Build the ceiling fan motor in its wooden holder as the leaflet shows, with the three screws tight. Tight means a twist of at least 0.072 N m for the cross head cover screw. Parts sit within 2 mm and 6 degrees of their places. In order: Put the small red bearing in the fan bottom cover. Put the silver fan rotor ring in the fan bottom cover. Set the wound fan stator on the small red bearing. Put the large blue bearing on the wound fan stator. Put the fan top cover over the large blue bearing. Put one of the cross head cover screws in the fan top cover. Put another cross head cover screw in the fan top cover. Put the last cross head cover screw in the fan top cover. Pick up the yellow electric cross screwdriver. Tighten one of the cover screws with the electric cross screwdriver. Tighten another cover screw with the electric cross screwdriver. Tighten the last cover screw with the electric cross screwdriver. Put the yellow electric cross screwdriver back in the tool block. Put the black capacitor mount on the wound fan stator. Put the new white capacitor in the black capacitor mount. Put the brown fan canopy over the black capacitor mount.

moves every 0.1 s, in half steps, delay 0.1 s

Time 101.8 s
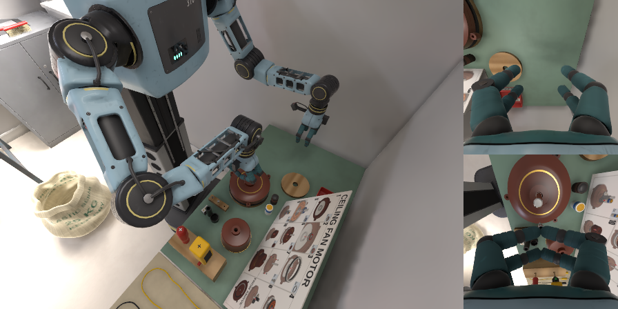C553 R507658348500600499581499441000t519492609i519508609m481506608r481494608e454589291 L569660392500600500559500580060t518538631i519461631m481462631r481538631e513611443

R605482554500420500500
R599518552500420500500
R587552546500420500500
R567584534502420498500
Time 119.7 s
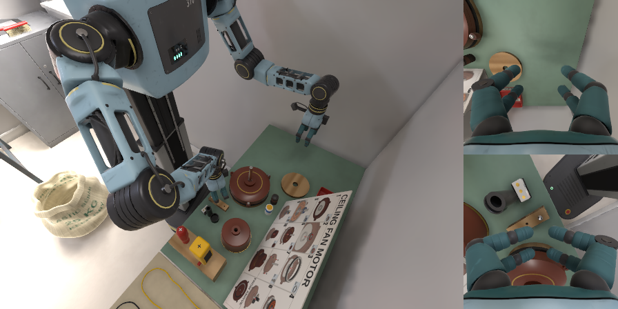C553 R479691347500600500458500591018t519483609i519517609m481516609r481483609e457587291 L569660392500600500559500580060t518538631i519461631m481462631r481538631e513612443

R498516500
R498506500500498500500
hold
hold
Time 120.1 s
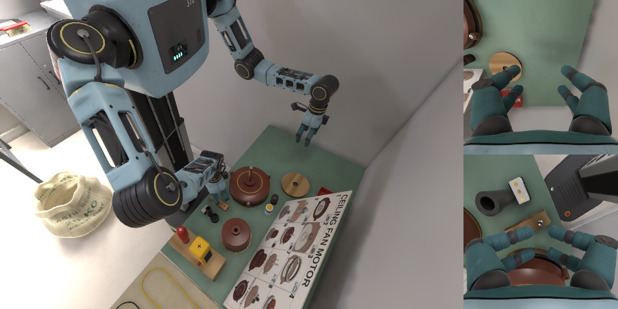C553 R479694347500600500455500589018t519483609i519517609m481516609r481483609e458589293 L569660392500600500559500580060t518538631i519461631m481462631r481538631e513612443

R500512500
R500524500
R498528502
R498522502
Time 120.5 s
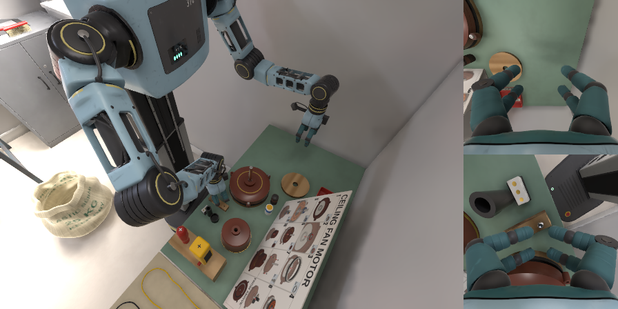C553 R479697346500600500455500589018t519483609i519517609m481516609r481483609e458590294 L569660392500600500559500580060t518538631i519461631m481462631r481538631e513612443

R498514502
hold
hold
hold
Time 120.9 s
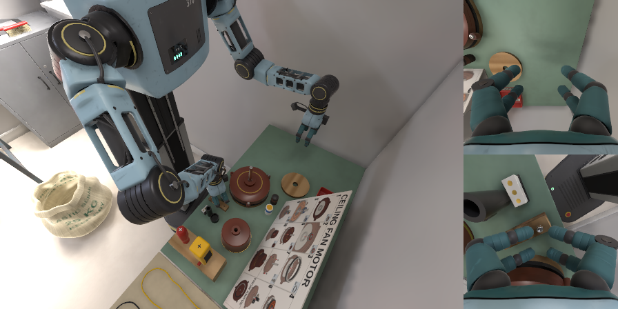C553 R479699347500600500455500589018t519483609i519517609m481516609r481483609e458592295 L569660392500600500559500580060t518538631i519461631m481462631r481538631e513612443

Rt500505500i500495500m500495500r500505500
hold
Rt500505500i500495500
Rt500505500i500495500m500495500r500505500
Rt500505500i500495500m500495500r500505500
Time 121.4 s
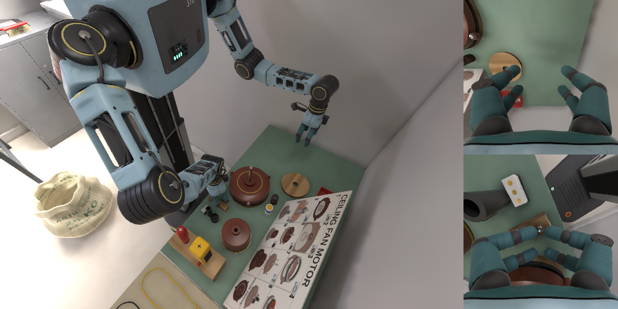C553 R479699347500600500455500589008t519489609i519513609m481512609r481488609e458592295 L569660392500600500559500580060t518538631i519461631m481462631r481538631e513612443

Rt500505500i500495500
Rt500505500i500495500m500495500r500505500
Rt500500499i500499500m500499500r500501500
Rt500501499i500497498m500499499r500501499
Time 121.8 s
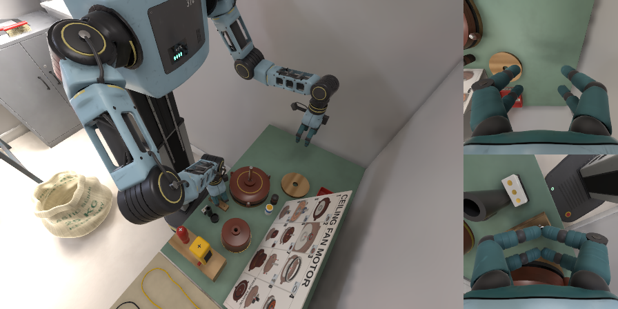C553 R479699347500600500455500589000t519493609i519509610m481507609r481493609e458592295 L569660392500600500559500580060t518538631i519461631m481462631r481538631e513612443

Rt500501498i500496496m500498497r500502497
R498498500
R498488500t500502499i500495497m500497498r500503498
R500476502
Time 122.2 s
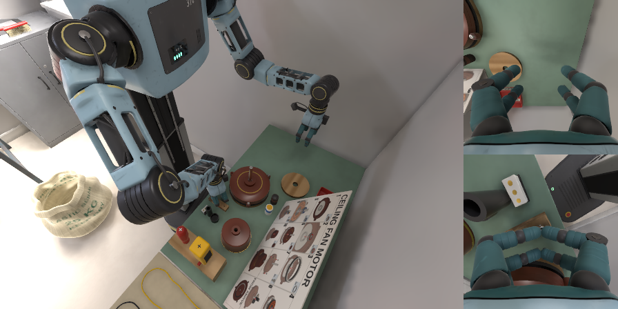C553 R479699347500600500455500589000t519493608i519508609m481506607r481493607e458592295 L569661392500600500559500580060t518538631i519461631m481462631r481538631e513612443

R504462508500496500500i500496497
R510456518500490500500
R525452541500472500500
R540454565500454500500e565484533
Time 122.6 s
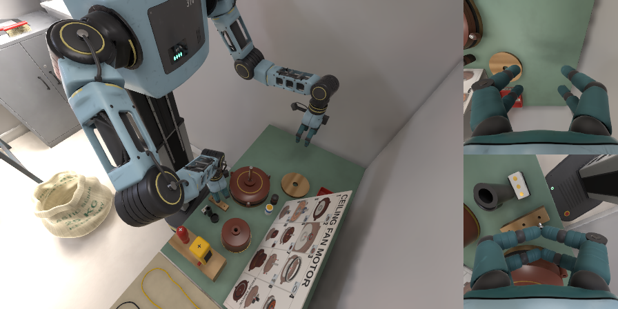C553 R480692348500600500452500588000t519493609i519508609m481506608r481494608e458589293 L569660392500600500559500580060t518538631i519461631m481462631r481538631e513612443

R552462585500438500500e583486554
R556472593500430500500
R556484595500430500500
R552496585500434500500
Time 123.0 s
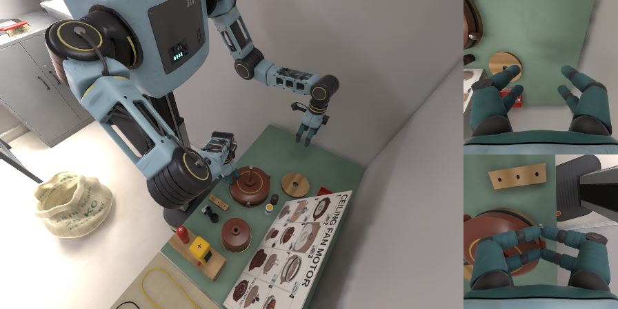C553 R489686363500600500423500564000t519493609i519508609m481506608r481494608e471587301 L569661392500600500559500580060t518538631i519461631m481462631r481538631e513612443

R537508563500448500500
R523516537500464500500
R508514518502482498500
R502508506502492498500
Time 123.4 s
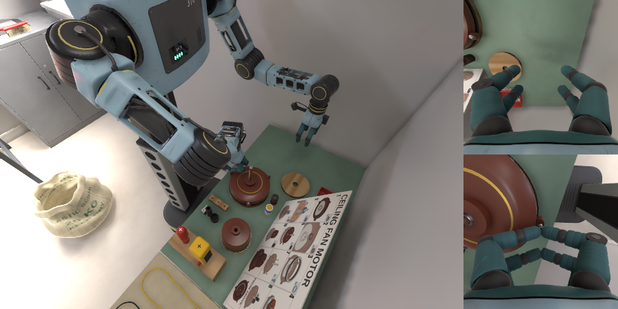C553 R496688373500600499407500538000t519493609i519508609m481506608r481494608e480588313 L569661392500600500559500580060t518538631i519461631m481462631r481538631e513612443

hold
hold
hold
R498502498
R498506496
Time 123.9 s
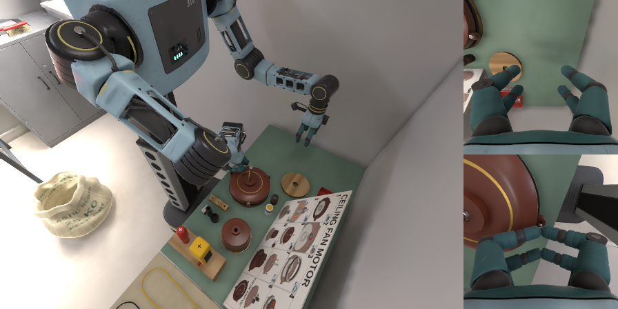C553 R496689374500600500407500536000t519493609i519508609m481506608r481494608e480588314 L569661392500600500559500580060t518538631i519461631m481462631r481538631e513612443

R498510496
R498510498
hold
hold
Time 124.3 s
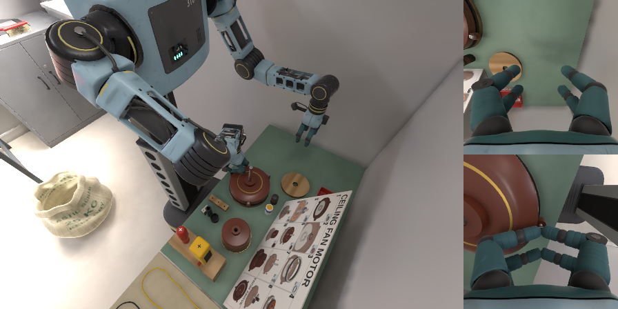C553 R496690373500600500407500536000t519493609i519508609m481506608r481494608e480589315 L569661392500600500559500580060t518538631i519461631m481462631r481538631e513612443

hold
R498502502
hold
R498504502
R498506500
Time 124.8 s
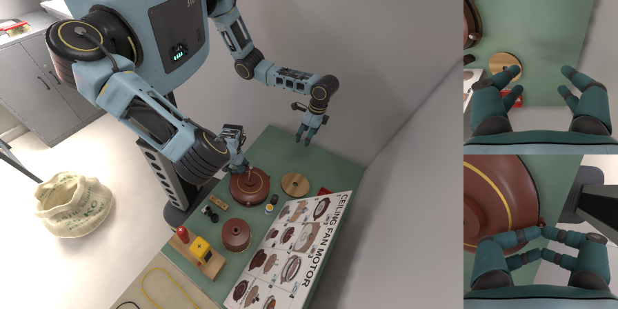C553 R496691373500600500407500536000t519493609i519508609m481506608r481494608e480589315 L569661392500600500559500580060t518538631i519461631m481462631r481538631e513612443

hold
hold
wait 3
Rt500501499i500498498m500499499r500501499
Rt500500499i500499500m500501500r500501500
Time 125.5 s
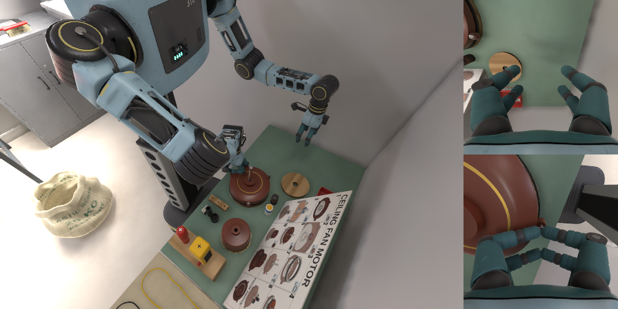C553 R496692373500600500407500536000t519493609i519508609m481506608r481494608e479590315 L569661392500600500559500580060t518538631i519461631m481462631r481538631e513612443

R498498500t500498500i500502500m500502500r500498500
Rt500495500i500505500m500504500r500495500
Rt500489500i500511500m500510500r500489500
Rt500482504i500518504m500519504r500481504
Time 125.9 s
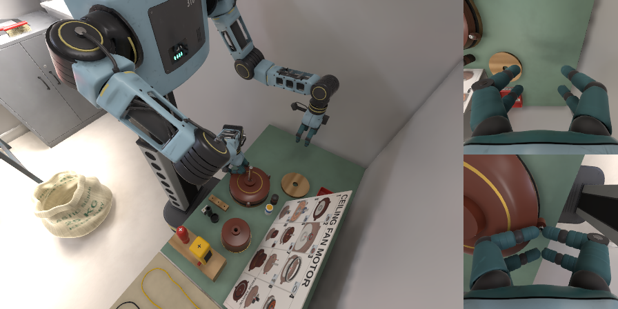C553 R496692373500600500407500536005t519489609i519511609m481509608r481491608e479590315 L569661392500600500559500580060t518538631i519461631m481462631r481538631e513612443

Rt500474511i500525511m500526511r500475511
Rt500473512m500521511r500479511
Rt500472511m500514508r500486508
Rt500471508
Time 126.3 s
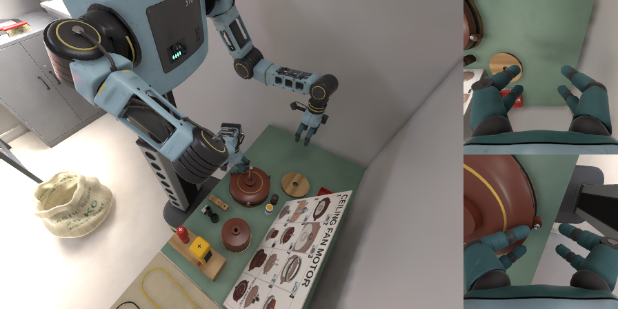C553 R495690374501600499407501537041t519477613i519534619m481533618r481468617e480589315 L569660392500600500559500580060t518538631i519461631m481462631r481538631e513611443

Rt500468507i500503501m500503501r500493502
Rt500466506r500493502
Rt500466505
Rt500466504r500495501
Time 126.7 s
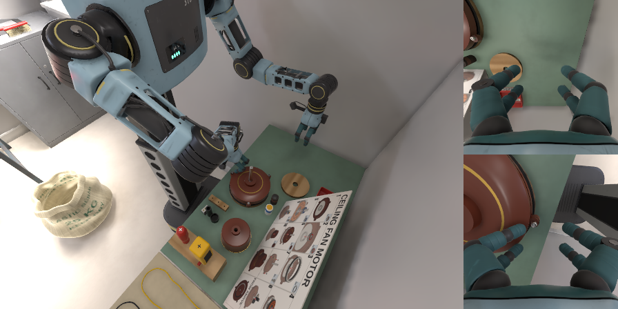C553 R494689375501600498407502537049t519472616i519538620m481538620r481463620e480589315 L568660393500600500559500580060t518538631i519461631m481462631r481538631e513611443

hold
Rt499466502
R516504486t499466502
R516478486504498504500t499465502
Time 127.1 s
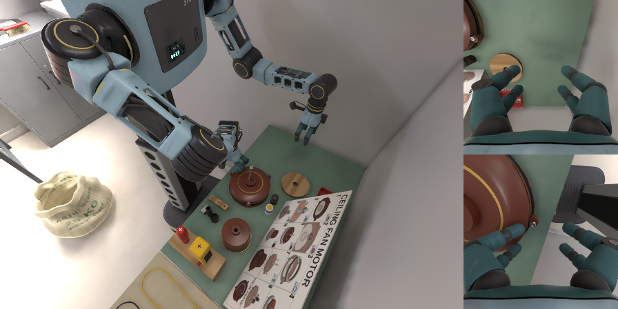C553 R494689375502600498407503537051t519470617i519538620m481538620r481460621e480589316 L568660393500600500559500580060t518538631i519461631m481462631r481538631e513611443

R514440480504504504500t499466501r500501500
R503400474506516504500r500502499
R489366464504532502500t500501497e492426422
R477358447502552502500t501510497e476422413
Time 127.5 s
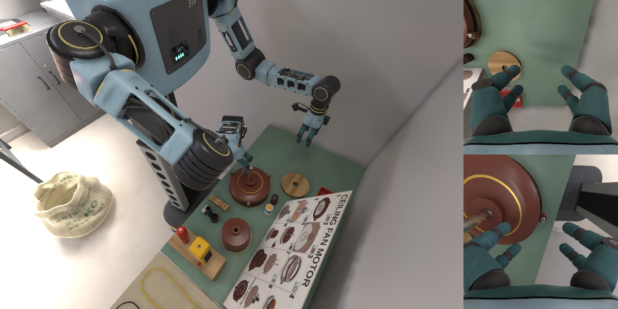C553 R497677371501600500410501543073t518449624i519538620m481538620r481460620e481584310 L570661392499600500559500580060t518538631i519461631m481462631r481538631e513612443

R470366427500566502500t501511497r500501500
R470378405500574502500
R469396387500576502500
R467410375500578502500
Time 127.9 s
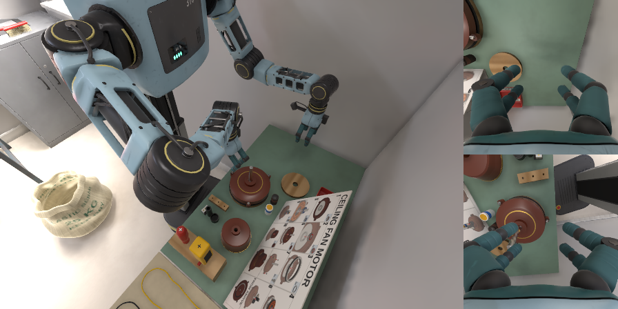C553 R492654358501600500433501574061t519461621i519538620m481538620r481462620e473570293 L569660392500600500559500580060t518538631i519461631m481462631r481538631e513612443

R463424367500580502500
R461436361498580502500
R459448357498580502500
R457460353498580502500
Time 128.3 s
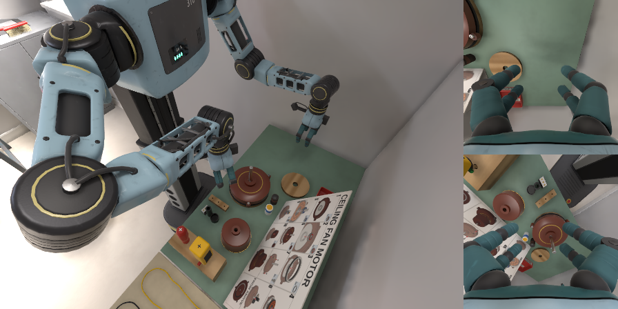C553 R486640333501600500475500597060t519461621i519538620m481538620r481462620e447560276 L569660392500600500559500580060t518538631i519461631m481462631r481538631e513612443

R459470349500580502500
R459480349498578502500
R459490351498576502500
R461502357498574502500
